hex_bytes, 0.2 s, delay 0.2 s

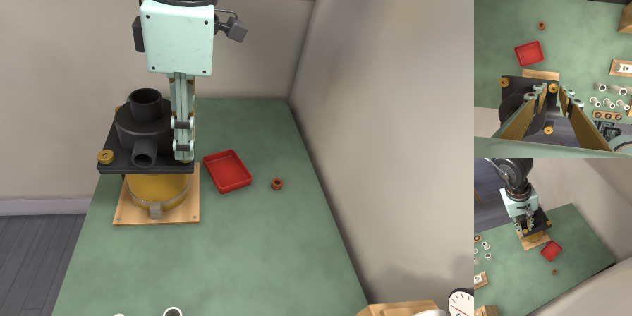R -65 333 377, -3 100 2, 7 2 -100, 35. Camera 581, 7 70 71, 100 -9 0

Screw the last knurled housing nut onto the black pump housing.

7FC7F87FD7EF7F641FCD9
